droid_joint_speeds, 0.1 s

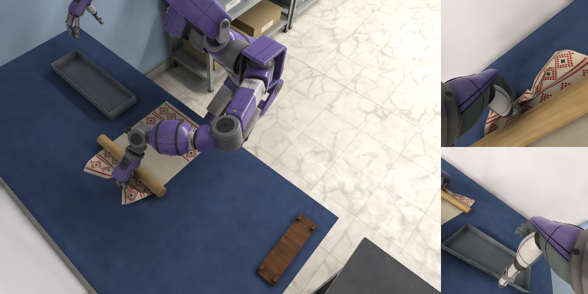R joints 75 122 -18 110 117 -67 9, 392 -430 282, 0 0 -100, 100 0 0, 96, tips 15 -12 123, 21 106 124, 4 106 125, -13 107 122. L joints 126 25 -99 83 57 -65 69, 668 59 15, 0 0 -100, -100 -1 0, 1, tips 15 -35 124, 16 -58 126, 6 -44 75, -10 -40 66. Torso joints 286. Base. Camera 852 701 1107, -41 -38 -83, -68 73 0

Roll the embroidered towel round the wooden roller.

[0.00, 0.00, 0.00, 0.00, 0.00, 0.00, 0.00, 0.00, 0.000, 0.000, 0.000, 0.000, 0.000, 0.000, 0.000, 0.000, 0.000, 0.000, 0.000, 0.000, 0.00, 0.02, 0.00, 0.05, -0.01, -0.02, 0.03, 1.00, 0.001, -0.014, 0.000, 0.004, 0.020, -0.002, 0.000, 0.000, 0.000, 0.000, 0.000, 0.000, 0.000, 0.000, 0.000, 0.00]
